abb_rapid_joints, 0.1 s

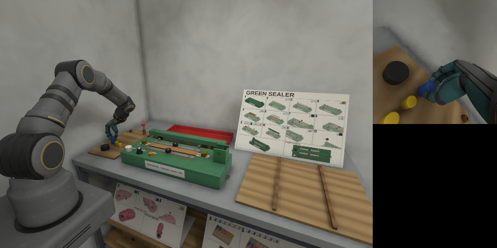R joints -21 46 -6 82 55 54 -107, 506 254 45, 0 5 -100, 1 100 5, 18, tips 13 24 104, 20 55 105, 6 54 105. Torso joints 557. Base. Camera -125 -499 437, 84 43 -34, 44 -90 -3
MoveAbsJ [-20.8,45.6,-5.7,81.6,55.3,54.2,-107.1], vmax, fine, tool0;
g_MoveTo 18.2;
Set_thumb [12.5,24.0,104.2];
Set_index [20.1,55.4,105.2];
Set_middle [5.6,54.3,104.9];
Set_torso [557.4];
Set_base [0.0,0.0,0.0];

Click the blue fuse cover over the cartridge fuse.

MoveAbsJ [-20.9,42.5,-6.3,82.3,54.1,56.0,-105.2], vmax, fine, tool0;
g_MoveTo 3.3;
Set_thumb [13.4,33.1,101.8];
Set_index [18.8,48.8,103.9];
Set_middle [5.5,50.5,103.3];
Set_base [-0.1,0.2,0.0];
